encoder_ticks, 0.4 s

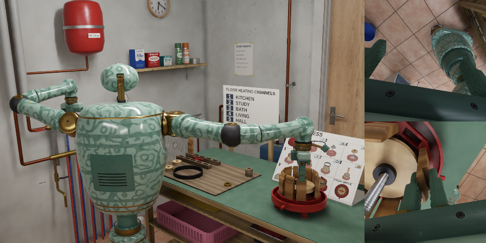R joints 96 134 -88 63 -129 113 -12, -81 -768 164, -2 0 -100, -100 10 2, 13. L joints 155 73 -132 117 153 -122 81, 361 376 295, 0 0 -100, 0 -100 0, 110. Torso joints 385. Base. Camera -1484 -454 714, 97 12 -21, 11 -99 -3
3137,3571,1046,2766,576,3330,1910,13,3813,2878,548,3376,3788,665,2969,110,385,0,0,2048

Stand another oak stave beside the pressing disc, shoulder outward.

3153,3573,1030,2769,575,3315,1919,0,3813,2878,548,3376,3788,665,2969,110,385,0,0,2048
